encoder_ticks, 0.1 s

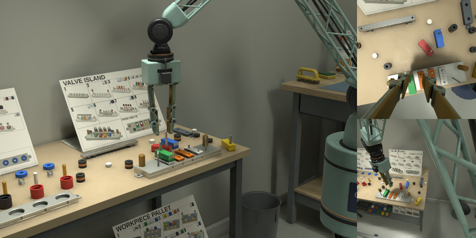R joints 72 31 99 0 50 74, 267 -724 134, 0 0 -100, -56 83 0, 38. Torso joints 21. Base. Camera 1758 -305 621, -93 -23 -28, -23 97 -2
2866,2403,3175,2048,2616,2887,38,21,0,0,2048

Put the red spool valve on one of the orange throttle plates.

2908,2417,3180,2049,2596,3053,38,21,0,0,2048
